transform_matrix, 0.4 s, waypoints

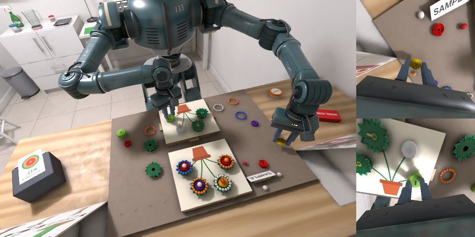R 383 -69 66, 0 0 -100, 43 -90 0, 22. L 619 280 63, 0 0 -100, -62 -78 0, 30. Base. Camera 875 -102 568, -67 9 -74, 23 97 -9
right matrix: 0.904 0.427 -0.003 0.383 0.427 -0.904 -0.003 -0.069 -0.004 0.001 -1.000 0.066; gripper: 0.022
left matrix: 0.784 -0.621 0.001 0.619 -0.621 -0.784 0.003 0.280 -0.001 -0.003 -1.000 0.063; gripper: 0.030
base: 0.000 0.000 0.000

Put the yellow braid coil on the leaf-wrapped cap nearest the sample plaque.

right matrix: 0.905 0.426 -0.003 0.383 0.426 -0.905 -0.003 -0.069 -0.004 0.001 -1.000 0.063
left matrix: 0.783 -0.621 -0.001 0.617 -0.621 -0.783 0.003 0.277 -0.003 -0.001 -1.000 0.069; gripper: 0.022
